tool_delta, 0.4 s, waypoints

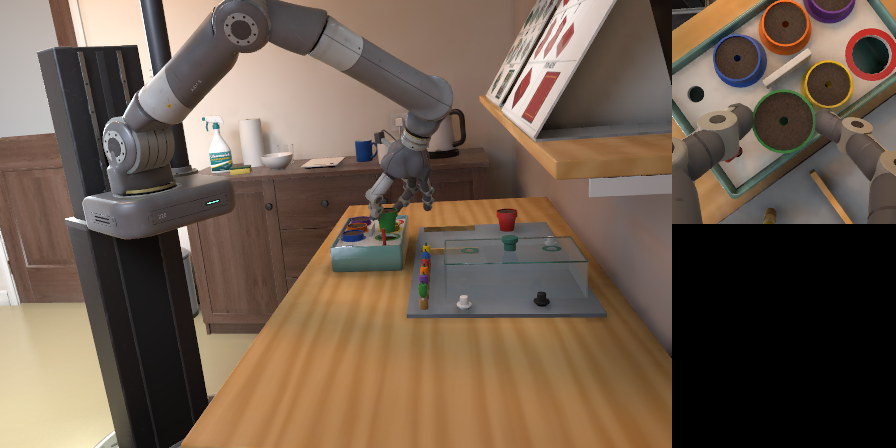R 93 300 1216, -34 87 37, 76 2 65, 47, tips 0 -36 176, 30 111 168, 0 34 178, -30 110 168. Base. Camera 422, -2 26 97, 100 9 0

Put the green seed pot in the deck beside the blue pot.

R498498506501500499485t500503499i500505496m500495499r500499501
